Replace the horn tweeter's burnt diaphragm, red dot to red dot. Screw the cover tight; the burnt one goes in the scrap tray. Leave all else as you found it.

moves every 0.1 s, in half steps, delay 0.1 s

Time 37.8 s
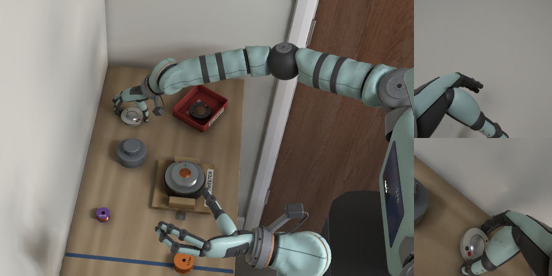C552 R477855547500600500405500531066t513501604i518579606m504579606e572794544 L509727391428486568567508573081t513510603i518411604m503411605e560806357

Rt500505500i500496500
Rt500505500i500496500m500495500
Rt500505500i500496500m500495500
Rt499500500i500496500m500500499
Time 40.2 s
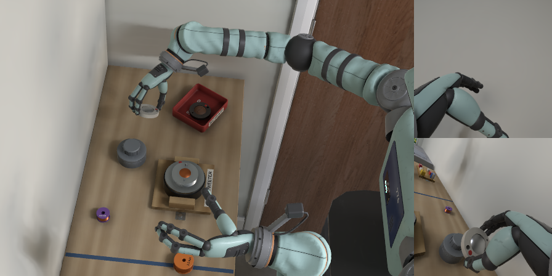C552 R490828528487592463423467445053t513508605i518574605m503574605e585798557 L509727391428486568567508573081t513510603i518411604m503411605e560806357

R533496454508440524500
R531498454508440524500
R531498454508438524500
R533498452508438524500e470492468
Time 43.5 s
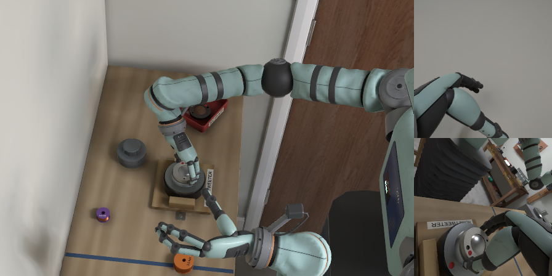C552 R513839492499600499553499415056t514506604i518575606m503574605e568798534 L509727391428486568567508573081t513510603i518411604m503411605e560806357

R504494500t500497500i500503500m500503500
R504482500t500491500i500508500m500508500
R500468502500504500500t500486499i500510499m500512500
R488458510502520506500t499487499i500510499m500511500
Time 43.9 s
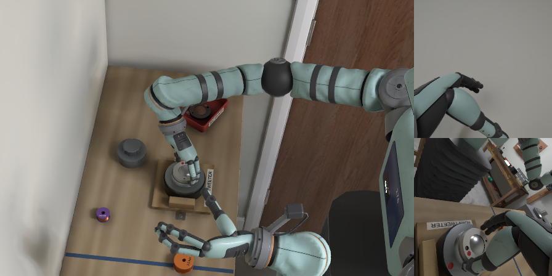C552 R514838492499600499553499415064t513502605i518579606m503578605e567797534 L509727391428486568567508573081t513510603i518411604m503411605e560806357

R478454520502538512500
R472466526500552516500
R470482528496562518500t500499500
R472492526494564520500
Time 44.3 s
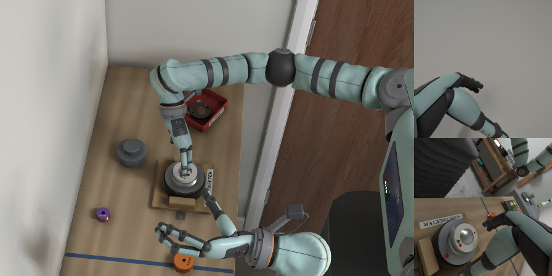C552 R508830495492600501529504404081t513490603i518588605m503589606e570795541 L509727391428486568567508573081t513510603i518411604m503411605e560806357

R476496522494564522500
R476498520492566524500
R478498520488564524500
R478498520484562524500
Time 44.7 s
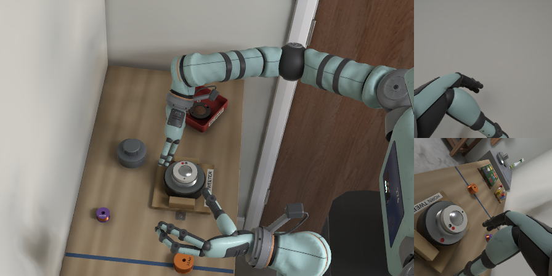C552 R502829501477597505478500402081t513489603i518588605m503589606e580800551 L509727391428486568567508573081t513510603i518411604m503411605e560806357

R476498522484564524500
R476500522482562524500
R474500522478560526500
R470506524478560526500
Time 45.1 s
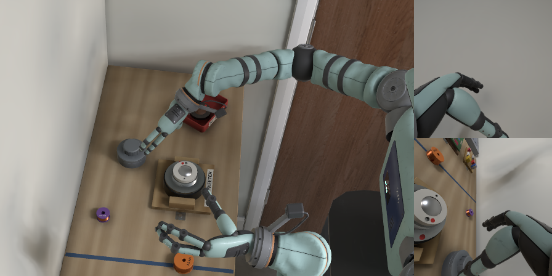C552 R495829506463593507437481425081t513489603i518588605m503589606e588806555 L509727391428486568567508573081t513510603i518411604m503411605e560806357

R468514524478556524500
R474526522482542520500
R482534516488528514500
R492522508494514506500
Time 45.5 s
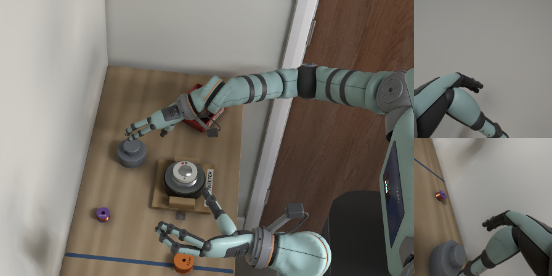C552 R488832511451586510419458459081t513489603i518588605m503589606e592819550 L509727391428486568567508573081t513510603i518411604m503411605e560806357

R498508502
hold
hold
hold
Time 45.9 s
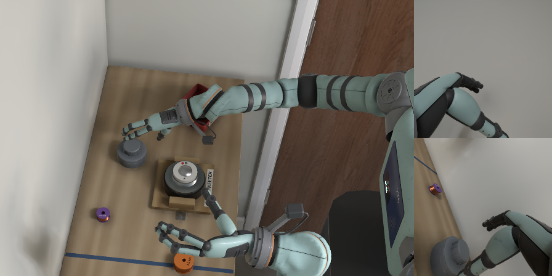C552 R487836512449585510418455465081t513489603i518588605m503589606e593823547 L509727391428486568567508573081t513510603i518411604m503411605e560806357

hold
R484508502498500482500
R466520506493500462500
R464528507491500446500e424442469
R470532508489500438500e421442451
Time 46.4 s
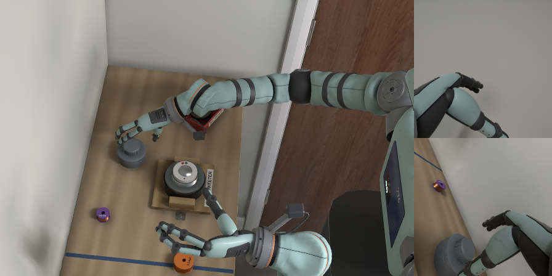C552 R482840513467594507410471467081t513489603i518588605m503589606e587818546 L509727391428486568567508574081t513510603i518411604m503411605e560806357

R484538502491500450500e437456449
R494544500494500468500
R500538500496500484500
R504526500
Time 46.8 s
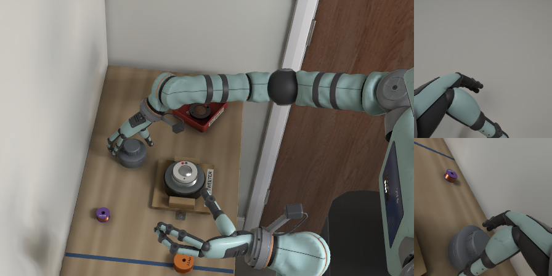C552 R479850514499600500406499467081t513489603i518588605m503589606e574809537 L509727391428486568567508573081t513510603i518411604m503411605e560806357

R504512502
R502502500
hold
hold
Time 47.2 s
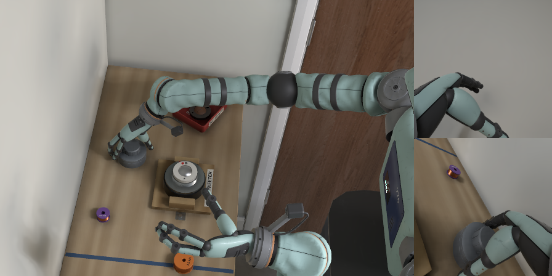C552 R480853514500600500406500467081t513489603i518588605m503589606e573809535 L509727391428486568567508573081t513510603i518411604m503411605e560806357

R502498500t500503501i500497501m500498500
R502500500t500505502i500495501m500495500
Ri500496500
Rt500505501i500502500m500496500
Rt500501501i500504499m500496500
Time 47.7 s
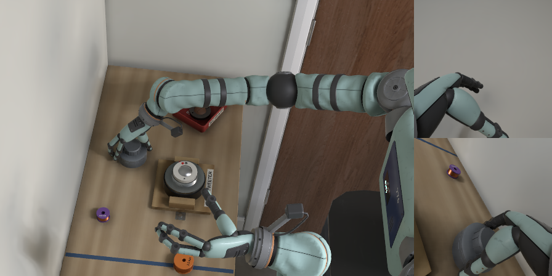C552 R479853514500600500406500467080t513492604i518583606m503585605e573810535 L509727391428486568567508573081t513510603i518411604m503411605e560806357

Rm500496500
Rm500496500
Rm500495500
Rm500495500
Rt500504501i500498501m500499500
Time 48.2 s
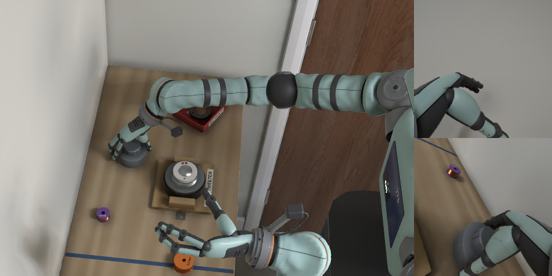C552 R479853514500600500406500467078t513493604i518587605m503579605e573810535 L509727391428486568567508573081t513510603i518411604m503411605e560806357

Rt500513503i499493502m500498500
Rt500521503i499488503m500496500
Rt500520502i499489502m500493499
Rm500492500
R502488500i500489502
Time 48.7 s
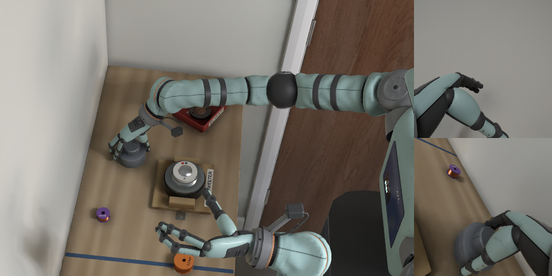C552 R479853514500600500406500467072t513498606i518584606m503580605e573809535 L509727391428486568567508573081t513510603i518411604m503411605e560806357

R502472500m501491500
R504446500i500491502
R506422496500498500500
R520408488500484500500
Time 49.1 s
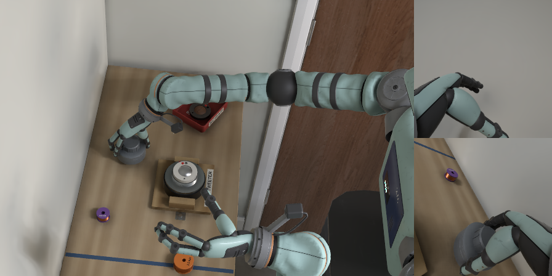C552 R479847514500600500406500467070t513499606i518583606m503580606e573808536 L509727391428486568567508573081t513510603i518411604m503411605e560806357

R536408479500466500500
R550432469500450500500
R561458463500440500500
R565478461500436498500
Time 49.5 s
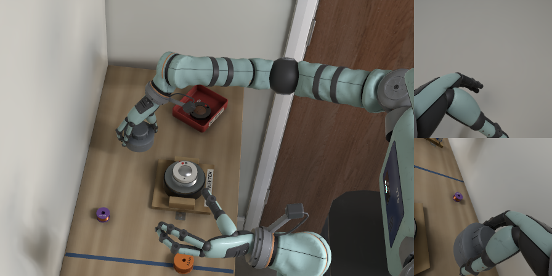C552 R486830509499600501416500446071t513498605i519583606m503580606e574803541 L509727391428486568567508573081t513510603i518411604m503411605e560806357

R567490461500432498500
R569494459500432498500
R571496455498436498500
R571502455498446498500
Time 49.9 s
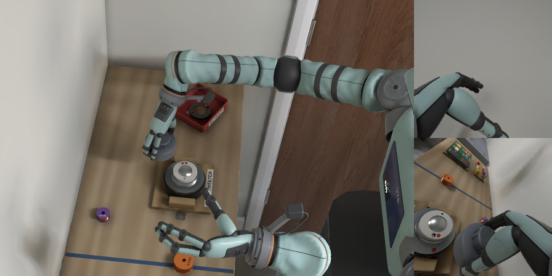C552 R500827500499600501451501413071t513498605i519583606m503580606e576804543 L509727391428486568567508573081t513510603i518411604m503411605e560806357

R567510459500458498500
R546520473500476498500
R522524486498490498500
R508516494
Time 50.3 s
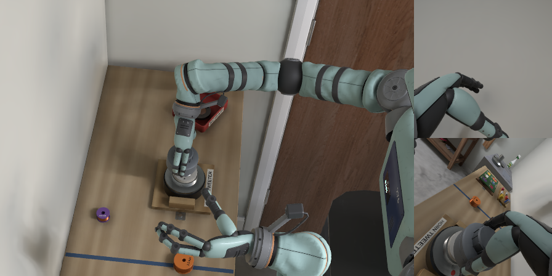C552 R513830492499600501480501402071t513498605i519583606m503580606e578807544 L509727391428486568567508573081t513510603i518411604m503411605e560806357

hold
hold
R504496500
R504498500
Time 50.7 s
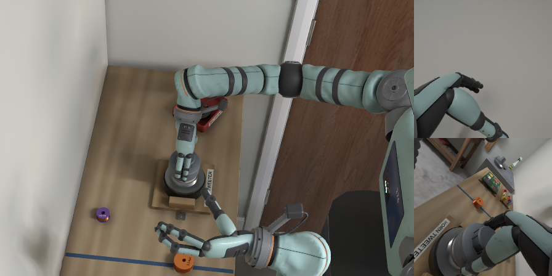C552 R513832491500600500482500402071t513498605i519583606m503580606e578809543 L509727391428486568567508573081t513510603i518411604m503411605e560806357

R504510500494500492500
R504522500490500486500
R502524500494500490500t501516502i498491502
R502518500498504498500
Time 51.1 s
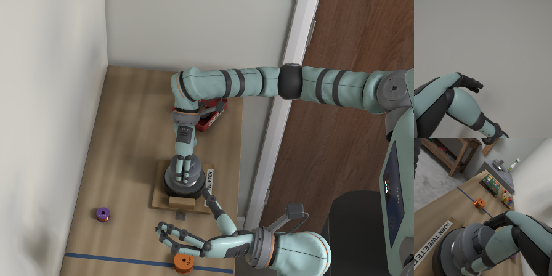C552 R514836491507600496482497402071t513498605i519583606m503580606e578810543 L509727391428486568567508573081t513510603i518411604m503411605e560806357

R502508500500522500500
R504500500500544500500
R502500500502568500500e536526523
R502500500502590500500
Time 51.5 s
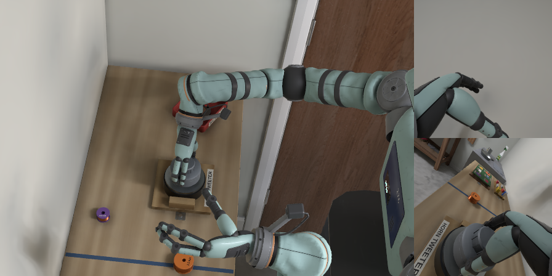C552 R514838491506600494459497409071t513497605i518582606m503579606e582813544 L509727391428486568567508573081t513510603i518411604m503411605e560806357

R502500500500598502500e538524521
R502500500500600502500
R502500500500600500500e508522488
R502500500500600500500
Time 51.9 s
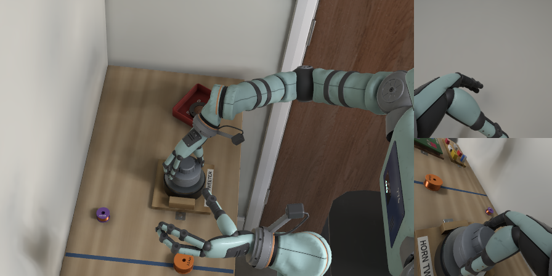C552 R514838491500600492408497460071t513497605i518582606m503579606e589818548 L509727391428486568567508573081t513510603i518411604m503411605e560806357

R502500500500602502500
R502500500500602502500
R502500500500600500500e473540406
R502498500502592500500
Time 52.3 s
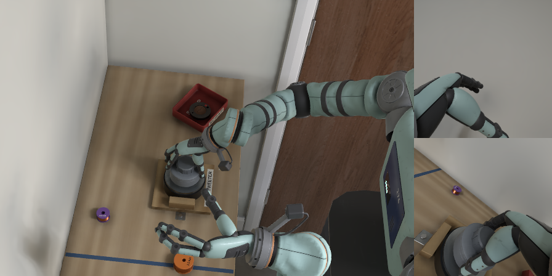C552 R513838491494600493406497535071t514497605i518582606m503579606e586823539 L509727391428486568567508573081t513510603i518411604m503411605e560806357

R502498498502558500500
hold
hold
hold
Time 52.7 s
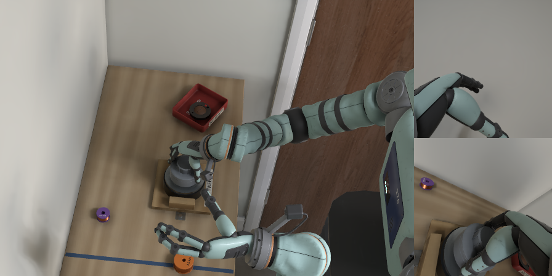C552 R513838491492600496424496565071t512497605i518582606m503580606e583829523 L509727391428486568567508573081t513510603i518411604m503411605e560806357

R502498502t500512502i499494501m501494500
R500500502t500504501i500498501m500498500
R496500508504502492500t499500500i500501500m500501500
R486500510508500484500t500501500m500502500
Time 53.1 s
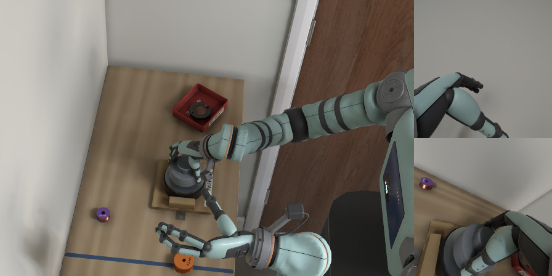C552 R513838491493600497424497565074t513494605i518583606m503579606e583829523 L509727390428486568567508573081t513510603i518411604m503411605e560806357

R462500497506496488500t500502500i500502499m500503500
R438498487502494496500t500504501m500503500
R430498503500492500500m500504500
R436496525500490500500t498508503
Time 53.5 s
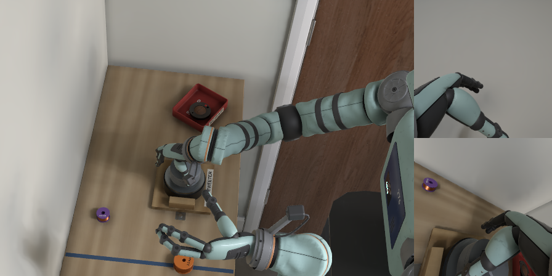C552 R504839489500600500422500562081t516487602i518581607m503582606e577823520 L509727390428486568567508574081t513510603i518411604m503411605e560806357

R455494549500490502500t495509502e485460538
R479494564498490502500t494508502e501474550
R507496566498490502500t491506501e517494556
R533498558500490502500t490501500
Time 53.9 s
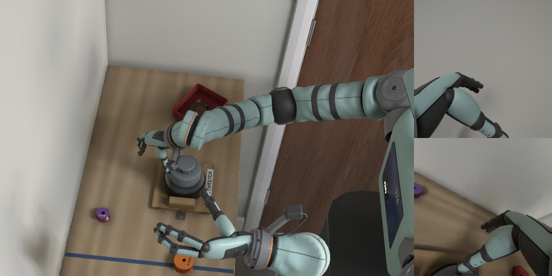C552 R495839500501600500418501557072t517498606i518581607m503585606e573815527 L509727391428486568567508573081t513510603i518411604m503411605e560806357

R551496537500490502500t492497499
R562496511500490500500t495493498
R562498481500492500500t498491498
R553498457500492498500t501491498
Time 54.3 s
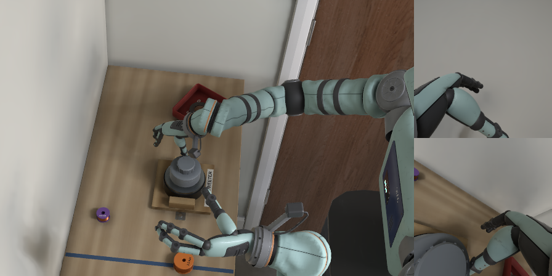C552 R506839506499600500414499551070t507500605i518581607m503585606e581819537 L509727391428486568567508573081t513510603i518411604m503411605e560806357

R531498436500492498500t505491498
R503498426500492500500t509493499
R471496432500492500500t513499501
R447498445502492498500t513505503e457468461
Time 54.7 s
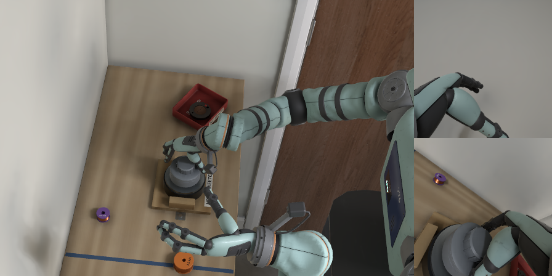C552 R511839493499600500411499545081t505484600i518581607m503585606e582823533 L510727391428486568567508573081t513510603i518411604m503411605e560806357

R432498477502494500500t509509504
R430498507500492500500t503510503
R443498535498492500500t500510503
R463496553498492502500t497509502
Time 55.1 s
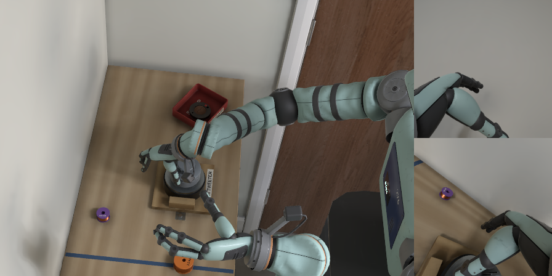C552 R497839489501600501408500539080t519490604i518581607m503585606e574816527 L508727390428486568567508574081t513510603i518411604m503411605e560806357

R491494562500490502500t494506501
R517496562500490502500t492503500
R543498549500490502500t492498499
R560498527500490500500t493494498
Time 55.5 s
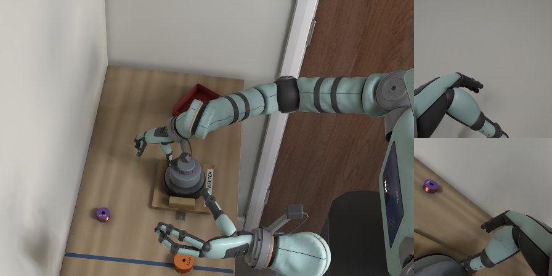C552 R496839502500600500406500533067t516503606i518581607m503585606e576814535 L509727391428486568567508573081t513510603i518411604m503411605e560806357

R566498497500492500500t496491498
R562498469500492500500t500492499e520514512
R545496443500492500500t505495499
R519496426500492498500t509499500
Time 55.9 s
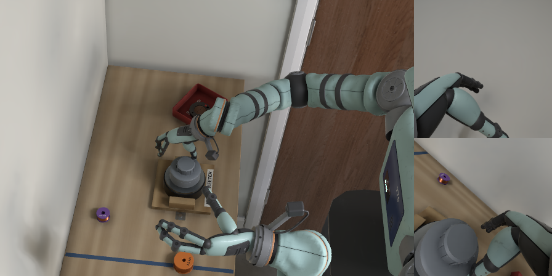C552 R509839500499600500404499526074t504496603i518582607m503585606e584818543 L509727392428486568567508573081t513510603i518411604m503411605e560806357

R487498424500492498500t512503501
R457498435500494500500t515505502
R433496461500494500500t510508502
R424498489500492500500
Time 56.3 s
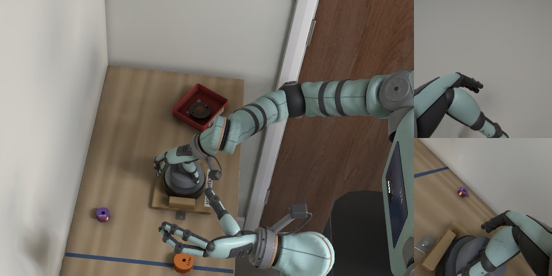C552 R506839486499600500402499520080t517491603i518582606m503585606e579818535 L510727390428486568567508574081t513510603i518411604m503411605e560806357

R434498519500492500500t498506501
R453494541500492500500t496503501
R479492556500492502500t496502500
R503494564500492502500t495500500
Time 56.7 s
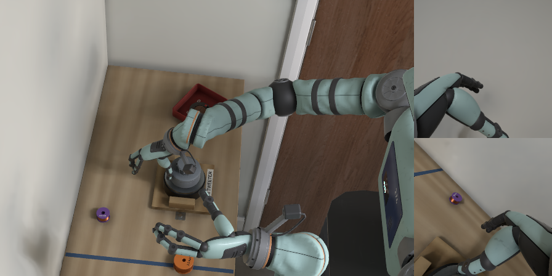C552 R493840491501600500401501514073t519498604i518582606m503585606e574813532 L508727391428486568567508573081t513510603i518411604m503411605e560806357

R529496568500490502500t493499499
R549498565500490502500t492495499
R572498531500492500500t494495499
R584496487500492500500t498494500i500503499m500504500e537510537
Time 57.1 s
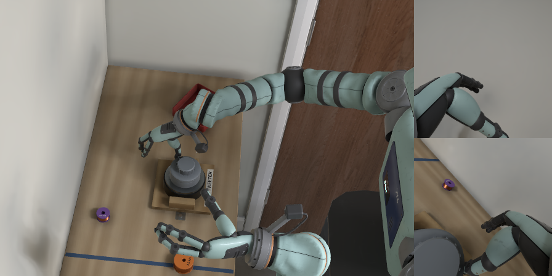C552 R500840504499600500400499507072t513499604i518582606m503585606e581813544 L509727391428486568567508573081t513510603i518411604m503411605e560806357

R573498445500490500500t501493500i500505499m500505500
R549498423500492498500t502493499i500506498
R523494444t501495499
R504492480i500503499
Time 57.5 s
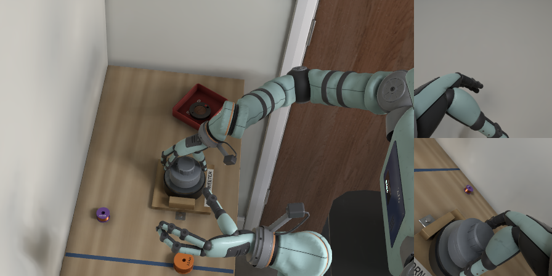C552 R514840492499600500400499501081t513492604i518587605m503589606e586816546 L509727391428486568567508573081t513510603i518411604m503411605e560806357

Rt500498500
hold
hold
hold
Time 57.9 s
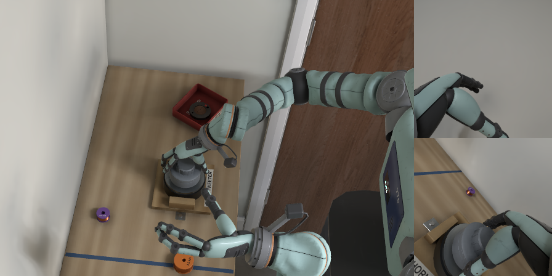C552 R514839491500600500400500501081t512489603i518589604m503590606e585816545 L509727391428486568567508573081t513510603i518411604m503411605e560806357

hold
hold
hold
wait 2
R502498500t500506501i500493501m500495499
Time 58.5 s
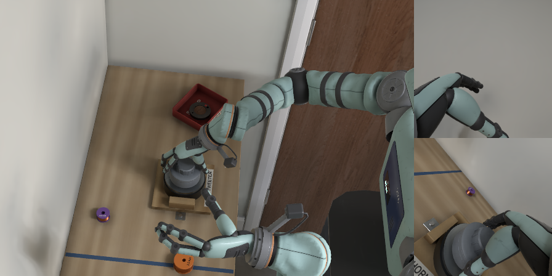C552 R514839491500600500400500501081t512489603i518589604m503590606e585816545 L509727391428486568567508573081t513510603i518411604m503411605e560806357

R502500500
Rt500506501i500493500
Rt500499500i500495500m500495500
Ri500499500m500494500
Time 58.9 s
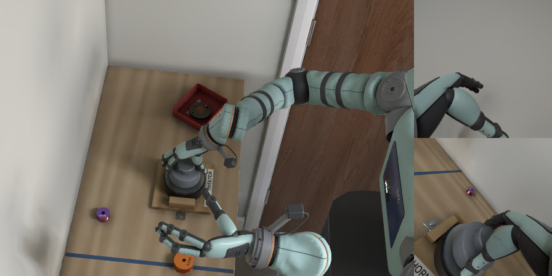C552 R514839491500600500400500501078t512493603i518582605m503585605e585816545 L509727391428486568567508573081t513510603i518411604m503411605e560806357

R500498500m500494500
Rm500495500
Rt500506502i500495501m500498501
Rt501523503i499484501m500493500
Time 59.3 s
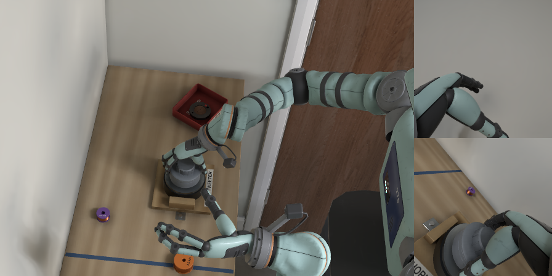C552 R513840491500600500400500501076t512492604i518581605m503579605e585816545 L509727391428486568567508573081t513510603i518411604m503411605e560806357

Rt502539501i499474499m500487499
Rt502543498i499471497m500485498
Rt502542498i499470497m501483498
hold
hold
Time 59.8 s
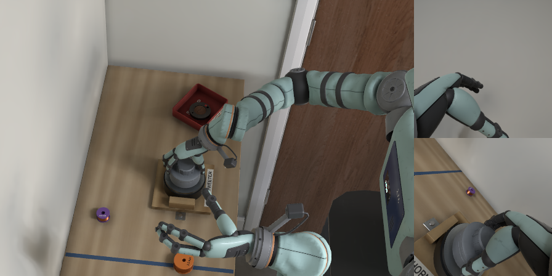C552 R513840491500600500400499501068t512498605i518578606m503578605e585817545 L509727391428486568567508573081t513510603i518411604m503411605e560806357

Rt503541497
hold
R502498500500510500500
R502496500500522500500
R502496500500536498500
R502498500500546498500
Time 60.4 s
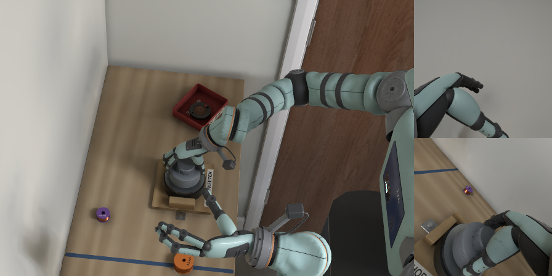C552 R514840491499600500400499509067t510499605i519578606m504579605e584817544 L509727391428486568567508573081t513510603i518411604m503411605e560806357

R502496502500550500500t507540498
R502496502500552500500
R502498504500554498500t515539498i496470496m498481497
R502498506500552498500t519539498m496479497
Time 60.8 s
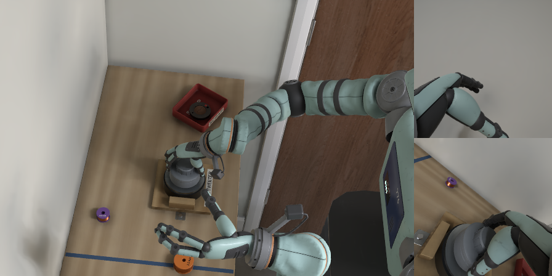C552 R513839491499600500409499542066t502500604i522578606m507580605e581820536 L509727390428486568567508574081t513510603i518411604m503411605e560806357

R504498510502534498500t521539498
Rt523539497i493472496
R508496514500510500500t525539497m495478497
Rt510540497i493474497m496482498
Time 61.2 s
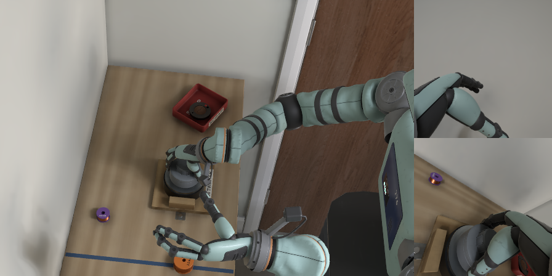C552 R513840490499600500419499559065t502501605i524575606m508581605e579822529 L509727390428486568567508574081t513510603i518411604m503411605e560806357

hold
Rt502530499i495481499m498486499
Rt502510501i498494500m499495500
R508496516500508498500t502499500i500501500m499500500
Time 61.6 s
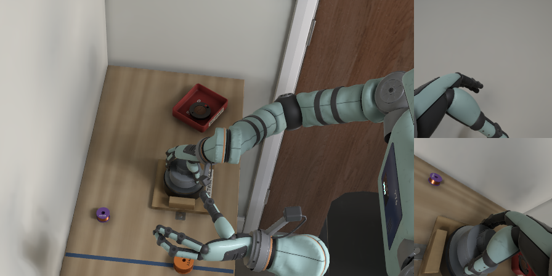C552 R513839489499600500420499560064t508501606i524575606m508581605e579822529 L508728390428486568567508574081t513510603i518411604m503411605e560806357

Rt502498500i499501500m499501500
Rt500499500i498501500m499501500
Rt498500500i498500500m500502500
Rt498498499i498505500m499506500
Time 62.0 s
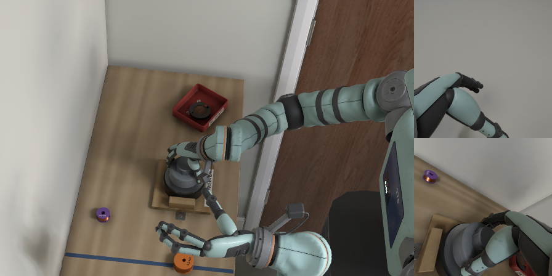C552 R514839491500600500422500563072t513496605i526579605m508583605e579823528 L509727391428486568568508573081t513510603i518411604m503411605e560806357

R502496502t498496499i495510499m498506500
R502490502t499494498i494510498m497504500
R502474502i495505499m497502500
R504456502500500502500t501497499i497500500
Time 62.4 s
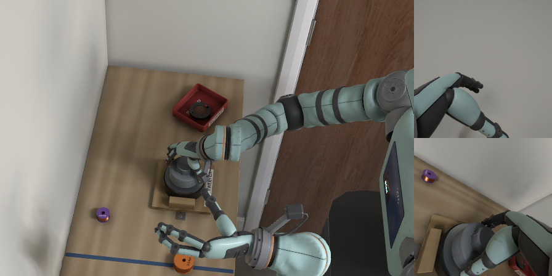C552 R513839491500600500422500563081t512492604i521589604m506589605e579823528 L509727391428486568567508573081t513510603i518411604m503411605e560806357

R508432504494494508500
R514416508488488516500e494474534
R524418516480482526500e511472570
R530428524473478536500e539490581
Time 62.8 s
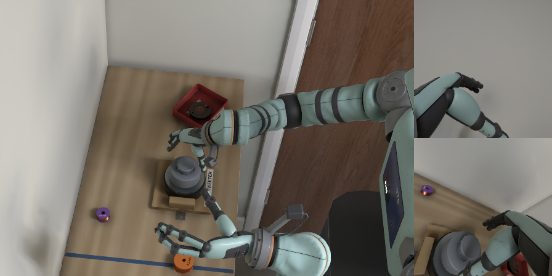C552 R514825492493600495420497560081t512490603i518589604m504590605e578820530 L509727390428486568567508573081t513510603i518411604m503411605e560806357

R534436528475476540500e555506575
R536440531479478536500e559510565
R532450524486484526500
R524462518492492514500
